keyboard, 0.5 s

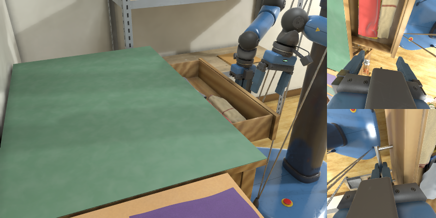R 314 597 1160, -7 100 -3, -94 -7 -35, 10. L 333 449 889, -23 97 -8, 91 25 34, 94. Base. Camera 1312, -1 50 86, 100 2 0

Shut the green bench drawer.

R> a39 s14 k3 j8 x9
